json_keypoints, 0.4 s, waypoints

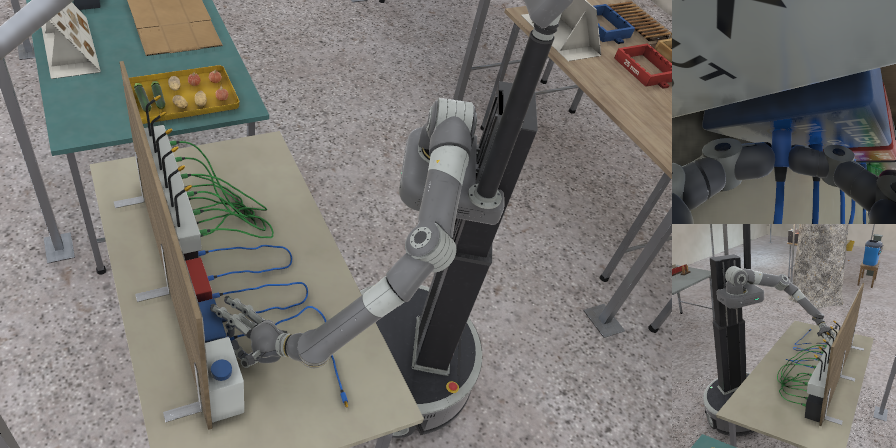R 551 510 859, 88 -22 -43, 29 -48 83, 8, tips 0 -19 156, 30 99 175, 0 12 159, -30 97 175. Base. Camera 232 1498 2454, 5 -68 -73, -98 -17 9
{"arm": {"points": [446.2, 535.4, 910.8, 547.4, 516.3, 847.7, 555.4, 503.0, 870.6], "thumb": [0.0, -18.6, 156.4], "index": [30.3, 98.5, 175.1], "middle": [0.0, 12.4, 159.3], "ring": [-30.3, 97.4, 175.1]}, "base": [0.0, 0.0, 0.000]}

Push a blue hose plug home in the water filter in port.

{"arm": {"points": [455.5, 541.2, 911.2, 557.9, 520.7, 851.3, 563.7, 511.1, 867.8], "thumb": [0.0, -1.3, 146.5], "index": [30.3, 98.0, 175.4], "middle": [0.0, -16.0, 139.9], "ring": [-30.3, 94.0, 175.8]}, "base": [0.2, 0.0, 0.000]}
